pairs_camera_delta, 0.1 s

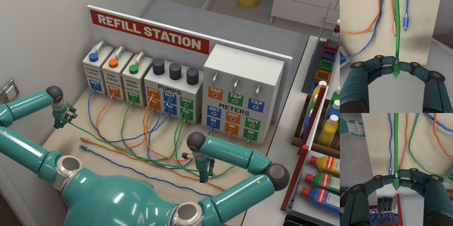R 152 245 1697, 24 61 76, 27 -79 55, 7, tips 0 -13 130, 12 10 131, -12 13 131. L -465 38 1904, 0 48 88, -53 75 -41, 7, tips 0 13 129, 12 -9 131, -12 -13 131. Base. Camera 1623, -3 -64 -77

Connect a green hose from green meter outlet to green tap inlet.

R: position x=+0 y=+2 z=-2 rotation rx=+0.2 ry=-0.1 rz=+0.0 grip=-7 thumb thumb_x=+0 thumb_y=+20 thumb_z=-15 index index_x=+0 index_y=-16 index_z=-10 middle middle_x=+0 middle_y=-20 middle_z=-11 | L: position x=+1 y=+1 z=-4 rotation rx=+0.2 ry=+0.0 rz=+0.0 grip=-7 thumb thumb_x=+0 thumb_y=-20 thumb_z=-14 index index_x=+0 index_y=+18 index_z=-12 middle middle_x=+0 middle_y=+18 middle_z=-11 | base forward=+11 left=+8 turn_left=+0.0
